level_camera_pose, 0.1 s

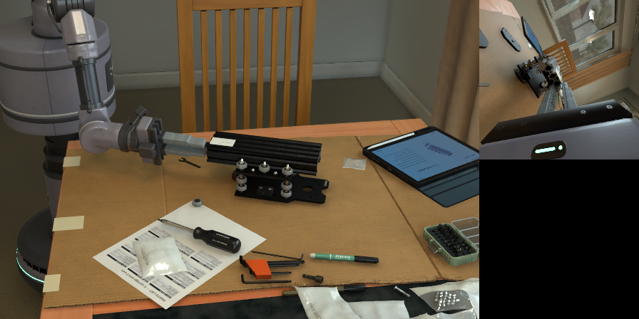R -85 728 1303, 97 0 -25, -5 -98 -21, 17. Camera 830, 0 50 86, 100 -1 0
R479682576597500475495402479017

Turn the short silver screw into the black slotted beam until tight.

R479682576597499476506404528017
